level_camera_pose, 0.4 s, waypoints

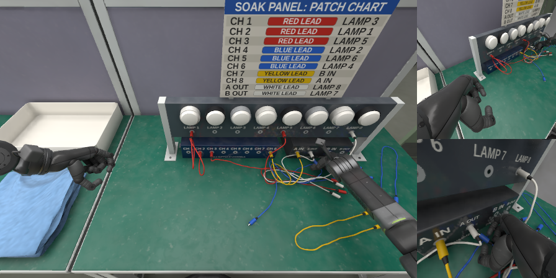R 461 683 485, -23 91 33, 82 0 57, 12, tips 18 28 106, 17 66 108, 7 43 74, -9 40 66, -21 39 60. L -277 458 279, 46 86 -20, -31 -6 -95, 13, tips 18 -27 107, 17 -67 108, 7 -44 74, -10 -40 66, -21 -39 59. Base. Head 0 47. Camera 1485, 0 73 68, 100 0 0
R615671371477591533582500557012t500500500i500500500m500500500r500500500l500500500 L431614320546586480469494405013t500500500i500500500m500500500r500500500l500500500 B500500500 E500500

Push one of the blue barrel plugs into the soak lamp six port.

Rt500499500i500501500 Lt499501499m500500499r500500501
